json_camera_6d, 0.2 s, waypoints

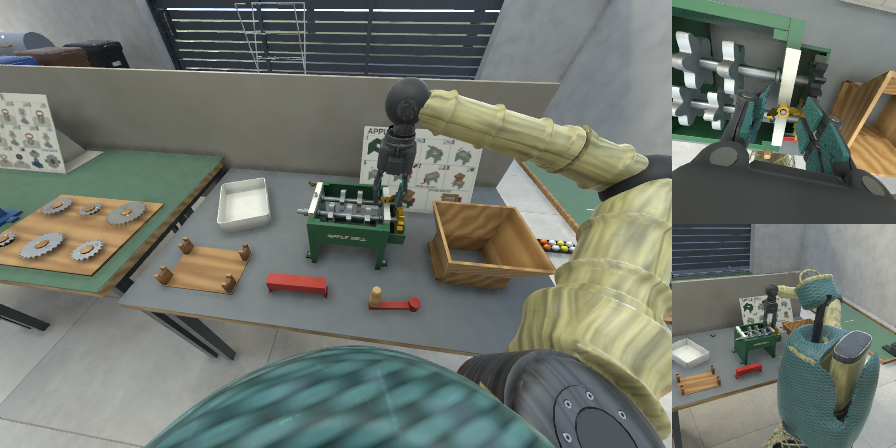R 142 -78 610, 0 70 71, 97 18 -18, 46. Base. Head -19 46. Camera 600, 0 -70 -72
{"arm": {"position": [0.142, -0.078, 0.610], "rotation": [0.251, -0.691, 0.678, 0.968, 0.175, -0.179], "gripper": 0.046}, "base": [0.000, 0.000, 0.000], "head": [-0.331, 0.799]}

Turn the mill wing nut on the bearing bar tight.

{"arm": {"position": [0.142, -0.078, 0.609], "rotation": [-0.527, -0.606, 0.595, 0.850, -0.381, 0.364], "gripper": 0.046}, "base": [0.000, 0.000, 0.000], "head": [-0.330, 0.799]}
